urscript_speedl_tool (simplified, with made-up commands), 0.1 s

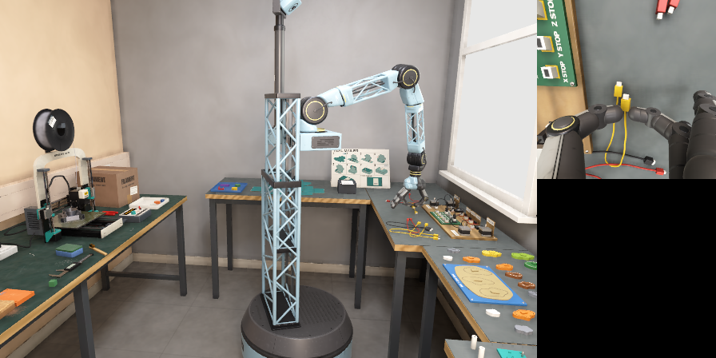R 821 599 2013, 0 100 0, -99 0 15, 7, tips 0 -17 158, 30 112 167, 0 13 160, -30 104 172. Base. Camera 635, 0 21 98, 100 0 0

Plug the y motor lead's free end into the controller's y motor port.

speedl(in_tool([-0.046, 0.108, -0.048, -0.18, -0.06, 0.35]), a=5)
rq_move(255)
set_thumb([0.000, 0.000, 0.000])
set_index([0.000, -0.025, 0.012])
set_middle([0.000, -0.009, -0.009])
set_ring([0.000, -0.015, 0.000])
set_base([0.000, 0.000, 0.00])
